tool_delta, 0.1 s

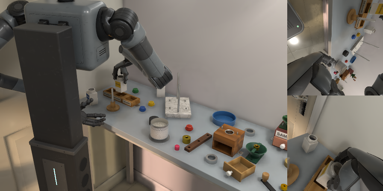R -131 695 1594, 0 100 -1, -78 1 63, 43, tips 17 17 123, 26 77 125, 6 76 124, -13 42 56. L -215 675 1212, 93 -35 -12, -37 -90 -24, 96, tips 17 13 122, 29 -106 123, 6 -107 125, -18 -107 121. Base. Camera 818, 0 45 90, 100 0 0

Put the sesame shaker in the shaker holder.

R497504511499499501486t503527494i499486498m500487496r500500500 L499500500500500500500 B500500500
